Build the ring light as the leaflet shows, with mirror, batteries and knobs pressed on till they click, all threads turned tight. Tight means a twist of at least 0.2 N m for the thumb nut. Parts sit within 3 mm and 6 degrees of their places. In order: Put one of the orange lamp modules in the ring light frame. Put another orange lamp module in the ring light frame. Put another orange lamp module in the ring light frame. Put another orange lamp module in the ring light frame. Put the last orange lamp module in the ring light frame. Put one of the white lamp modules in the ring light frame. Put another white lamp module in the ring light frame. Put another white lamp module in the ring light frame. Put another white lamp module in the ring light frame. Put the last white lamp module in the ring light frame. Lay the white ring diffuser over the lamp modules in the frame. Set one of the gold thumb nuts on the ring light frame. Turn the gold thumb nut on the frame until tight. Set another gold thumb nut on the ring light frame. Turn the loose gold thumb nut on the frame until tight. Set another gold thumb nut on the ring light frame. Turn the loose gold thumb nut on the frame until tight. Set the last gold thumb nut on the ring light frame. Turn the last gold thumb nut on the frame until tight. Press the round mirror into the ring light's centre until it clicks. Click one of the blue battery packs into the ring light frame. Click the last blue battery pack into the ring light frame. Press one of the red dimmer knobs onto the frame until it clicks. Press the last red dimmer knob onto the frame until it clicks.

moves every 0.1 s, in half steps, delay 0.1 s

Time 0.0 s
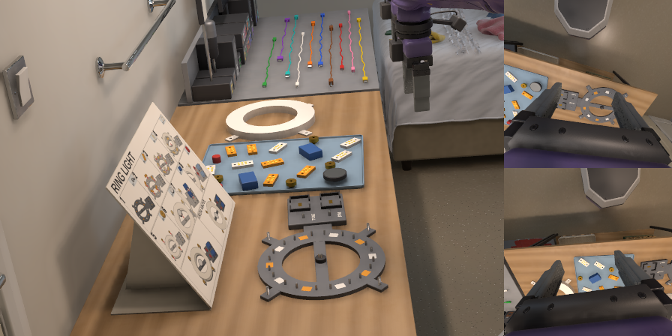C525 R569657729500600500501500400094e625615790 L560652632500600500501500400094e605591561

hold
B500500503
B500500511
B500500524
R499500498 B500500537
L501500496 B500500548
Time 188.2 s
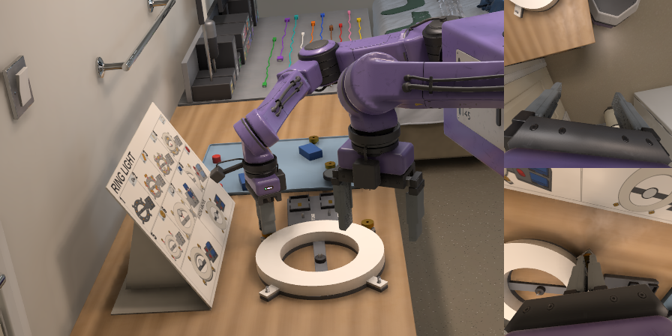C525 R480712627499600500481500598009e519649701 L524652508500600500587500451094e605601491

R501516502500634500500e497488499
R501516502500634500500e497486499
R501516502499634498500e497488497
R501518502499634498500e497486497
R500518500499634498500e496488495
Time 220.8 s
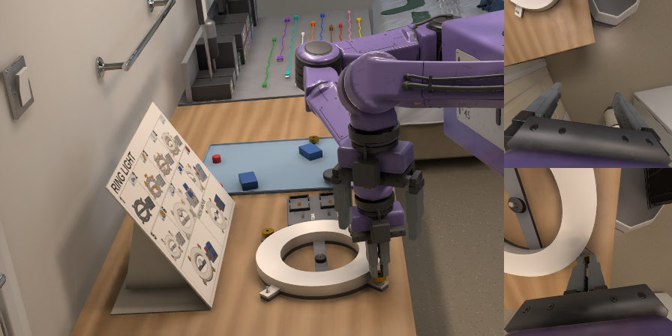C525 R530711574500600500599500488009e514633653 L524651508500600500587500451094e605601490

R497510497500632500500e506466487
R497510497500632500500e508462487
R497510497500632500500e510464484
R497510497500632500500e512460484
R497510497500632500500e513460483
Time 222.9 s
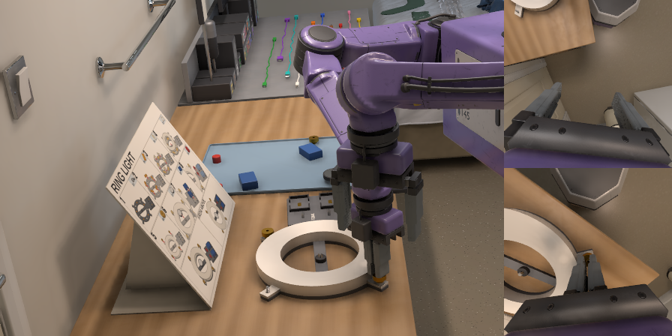C525 R530711574500600500578500437009e515630653 L523652508500600500587500451094e605601491

R500500500500370500500e494544513
R498500501500370500500e494544513
R501502502500368500500
R501502502500368500500e499544509
R500502500500368500500
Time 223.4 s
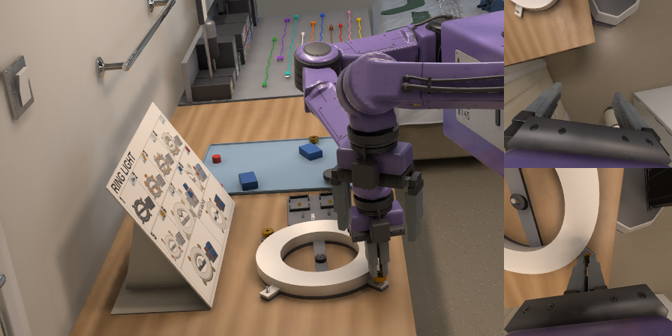C525 R530711574500600500598500520009e514637655 L523652508500600500587500451094e605601491

R500500500500368500500e501542508
R500500500498368501500
R500500500500368500500e502540508
R500500500500368500500
R500502500500368500500e505538503
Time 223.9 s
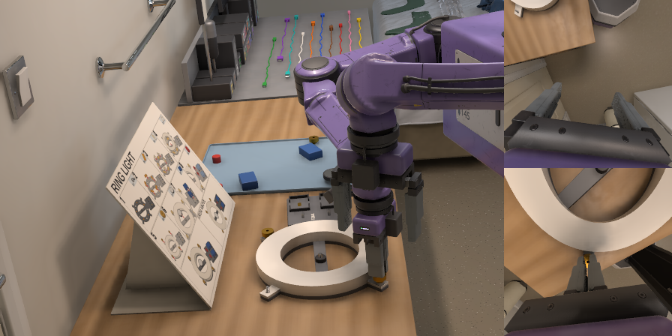C525 R530711574500600500538500592009e514645656 L523652508500600500587500451094e605601491

R501502502498368501500
R500500500498370501500e506538504
R501500502500370500500e508538504
R500500500500368500500
R500500500500368500500e509534501
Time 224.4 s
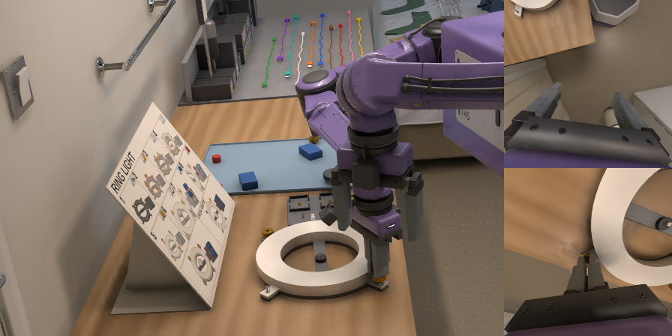C525 R530711574500600500445500584009e515653657 L523652508500600500587500451094e605602491

R500500500500368500500
R500500500500368500500e511536501
R500502500500376500500
R500508500500412500500
R500512500500460500500
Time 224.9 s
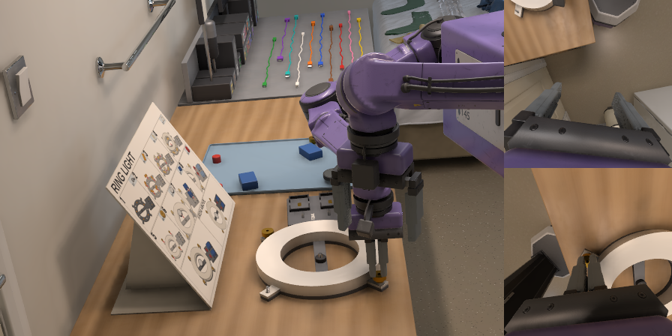C525 R530711574500600500400500502009e517660657 L523652508500600500587500451094e605601491

R500512500500528500500e501506504
R501512502500582500500e497494503
R500512500500618500500e494484502
R500512500500630500500e492476501
R500512500500634500500e492474501
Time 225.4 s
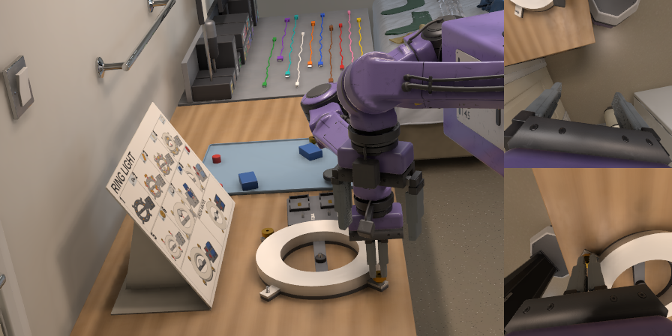C525 R530711574500600500402500519009e517659657 L524651508500600500587500451094e605601491

R500512500500636500500e493474498
R499512498500636500500e493472498
R499512498500636500500e494472496
R499512498500636500500e495474497
R499512498500636500500e495472497
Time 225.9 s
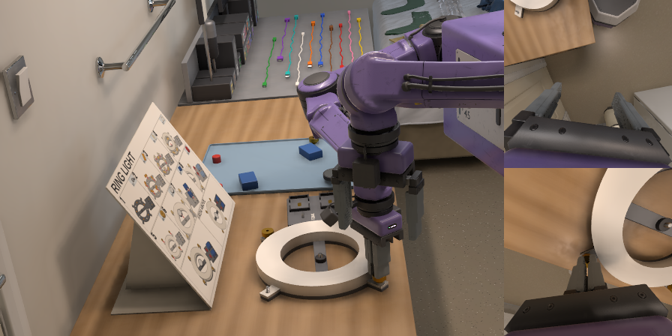C525 R530711574500600500461500592009e515653657 L524651509500600500587500451094e605601490

R497512499500634500500e496474495
R497512497500634500500e496470495
R497512497500634500500e497470497
R495512497500636500500e498470494
R496512499500636500500e498466494
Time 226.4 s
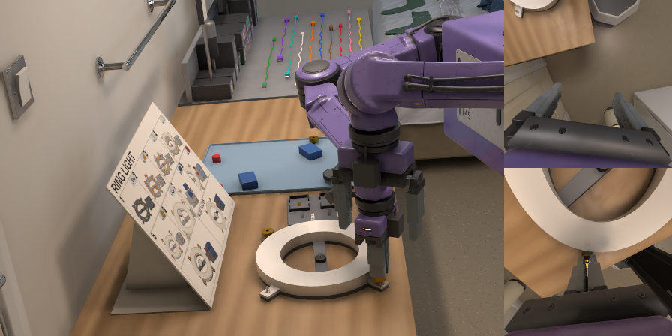C525 R530711574500600500554500584009e514646656 L524651508500600500587500451094e605601491

R496512499500636500500e499468492
R496512499500636500500e499464492
R496512499500636500500e501466491
R496512499500636500500e502466493
R496510501500634500500e503466491
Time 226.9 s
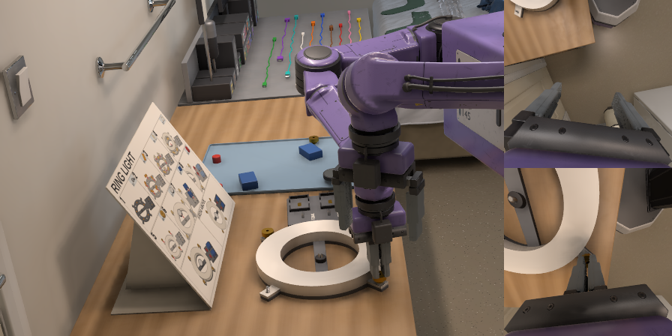C525 R531711574500600500600500502009e514638654 L524652508500600500587500451094e605602491

R496510501500634500500e505466488
R496510501500634500500e505464490
R496510501500636500500e508462485
R496510501500636500500e510460484
R497510503500636500500e511462482
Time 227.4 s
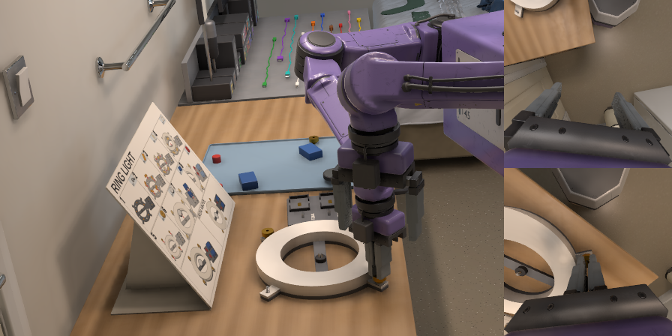C525 R530711574500600500558500419009e515630652 L524652508500600500587500451094e605601490

R499510503500628500500e512462484
R499510503500592500500
R499510503500550500500
hold
hold
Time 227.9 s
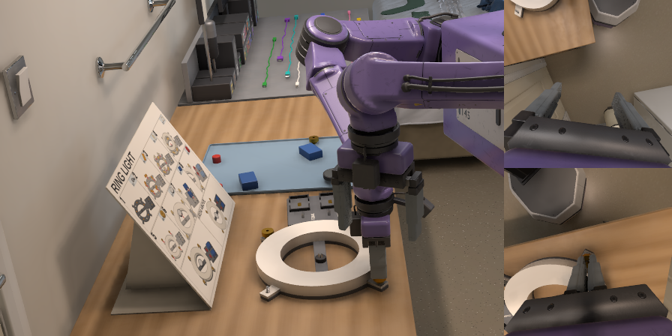C525 R530712574500600500485500401009e517622649 L523652508500600500587500451094e605601490

hold
R499504503
R499498503500494500500
R499496503500458500500e495510510
R501496502500418500500e490530514
R501498502500386500500
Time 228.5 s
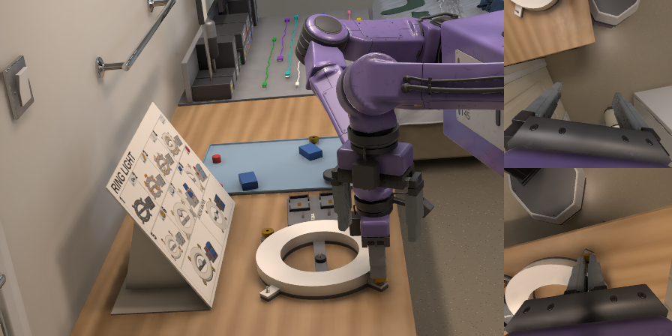C525 R530711574500600500489500401009e517622650 L523652508500600500587500451094e605601490

R500500500500372500500e488542516
R498500501500368500500e490546514
R500500500500368500500
R500500500500370500500e494540513
R500502500500368500500e495544510
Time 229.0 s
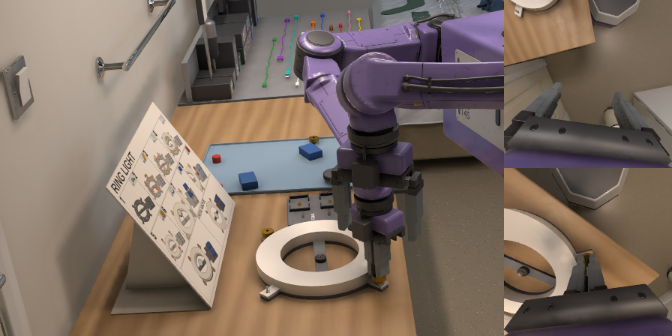C525 R530711574500600500572500430009e515631653 L523652508500600500587500451094e605601490

R500502500500368500500
R500500500500368500500e497542511
R500500500500368500500
R501500502500368500500e499540511
R500500500500368500500
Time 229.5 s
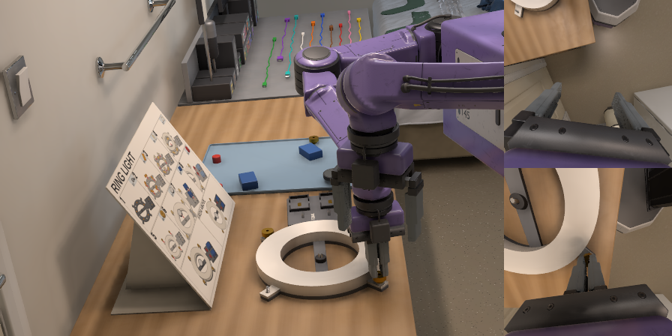C525 R530711574500600500598500520009e514640655 L523652508500600500587500451094e605601490

R500502500498370501500e502538506
R500502500498370501500e504542505
R500500500498368501500
R501500502500368500500e505536503
R501500502501368502500e506536500
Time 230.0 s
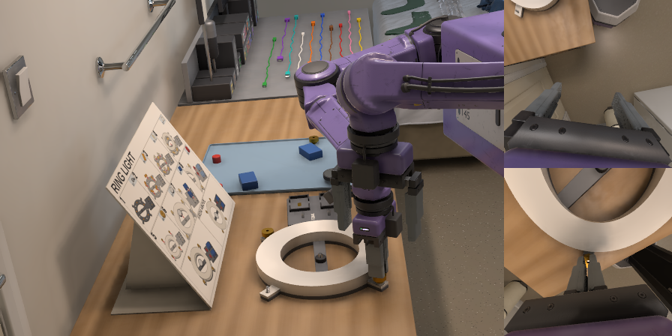C525 R530711574500600500539500592009e514648657 L523652508500600500587500451094e605601491

R500502500500368500500
R500500500498368501500e507536502
R500500500500368500500
R500500500500368500500e509536501
R500500500500368500500
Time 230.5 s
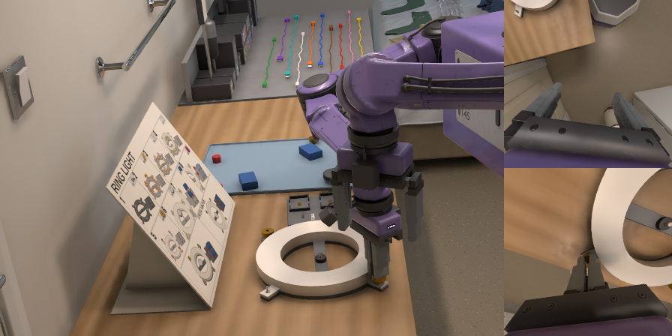C525 R530711574500600500445500584009e516655657 L523652508500600500587500451094e605602491

R500502500500368500500e511538503
R500500500498368501500
R501502502500376500500e513536502
R500506500500412500500
R503514501500460500500
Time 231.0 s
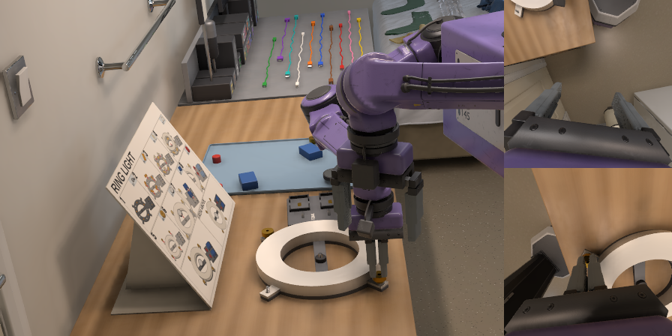C525 R530711574500600500400500502009e518662657 L523652508500600500587500451094e605602491

R500512500500528500500
R500512500500582500500e494488502
R500512500500618500500e492480501
R500512500500632500500e492480501
R500514500500636500500e492476501
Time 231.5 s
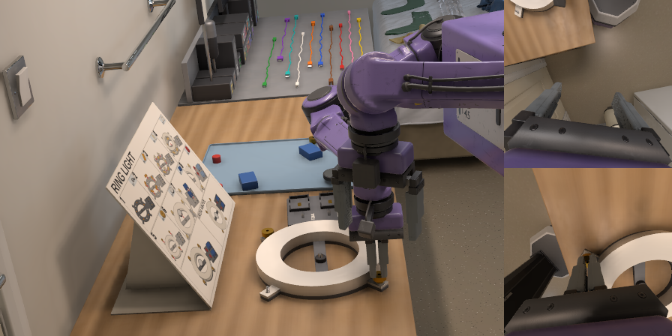C525 R530711574500600500402500519008e518661657 L524652508500600500587500451094e605602490

R499514498500636500500e493476498
R499514498500636500500e493474498
R499516498500634500500e494476500
R497516499500634500500e495478497
R497516499500634500500e495476497
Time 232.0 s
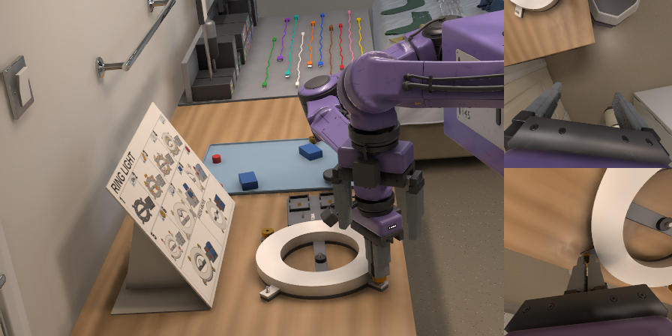C525 R530711574500600500470500595008e515654657 L524651509500600500587500451094e605601490

R497516499500636500500e495476497
R497516499500636500500e495472497
R496516499500636500500e496474495
R496516499500636500500e497474497
R496516499500636500500e498474494
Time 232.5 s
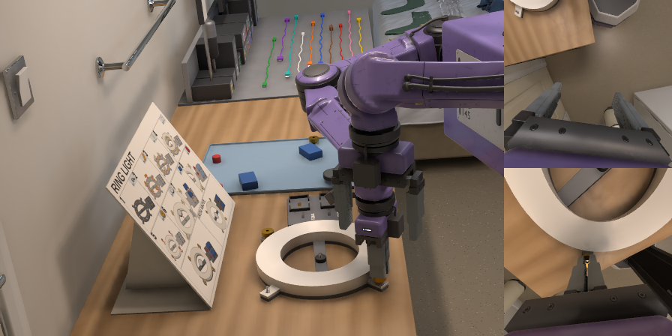C525 R530712574500600500554500584008e514648656 L524651508500600500587500451094e605602491

R496516499500636500500e498470494
R496516499500634500500e499470492
R496516501500634500500e499468492
R496516501500634500500e500472494
R496516501500636500500e499470492
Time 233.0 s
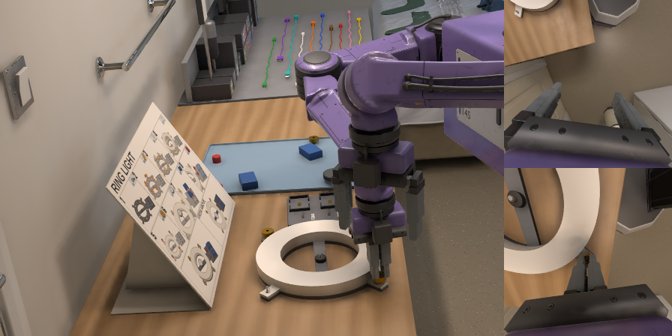C525 R530712574500600500600500503008e514641655 L524651508500600500587500451094e605601490

R496514501502636499500e503466491
R497514503500636500500e503466491
R497514503500636500500e504466492
R497514503500636500500e505466490
R499514503500634500500e508462485
